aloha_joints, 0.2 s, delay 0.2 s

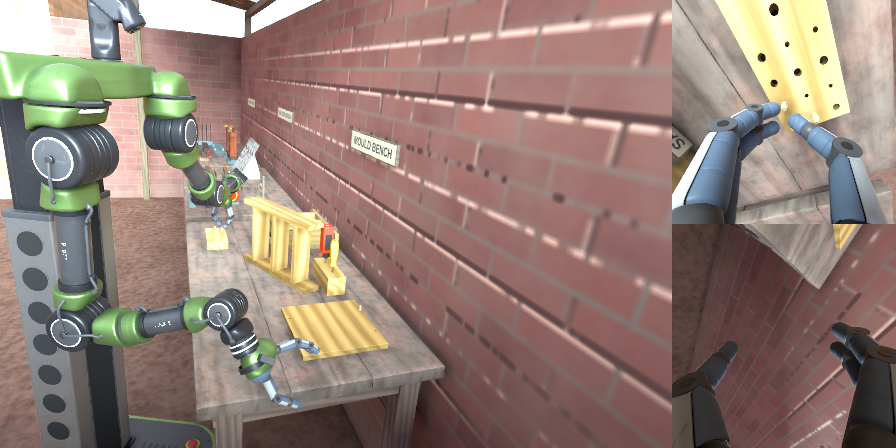R joints 3 -10 120 -11 -78 -48, 556 -218 115, 81 30 -50, 17 69 70, 104, tips 0 -61 145, 12 60 147, -12 60 147. L joints 88 42 52 -39 -89 -96, 33 854 72, 1 0 -100, -99 13 -1, 9, tips 0 14 145, 12 -13 147, -12 -12 146. Torso joints 588. Base. Camera 626 -1017 745, -3 95 -31, 99 6 8
[1.539, 0.729, 0.901, -0.684, -1.553, -1.680, 0.07, 0.000, 0.014, 0.145, 0.012, -0.013, 0.147, -0.012, -0.012, 0.146, 0.058, -0.178, 2.097, -0.188, -1.360, -0.843, 0.82, 0.000, -0.061, 0.145, 0.012, 0.060, 0.147, -0.012, 0.060, 0.147, 0.588, 0.000, 0.000, 0.000]

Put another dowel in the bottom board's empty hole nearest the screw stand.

[1.535, 0.728, 0.894, -0.696, -1.555, -1.666, 0.07, 0.000, 0.014, 0.146, 0.012, -0.013, 0.147, -0.012, -0.012, 0.146, 0.057, -0.178, 2.097, -0.188, -1.360, -0.842, 0.83, 0.000, -0.061, 0.146, 0.012, 0.060, 0.147, -0.012, 0.060, 0.147, 0.588, 0.000, 0.000, -0.001]
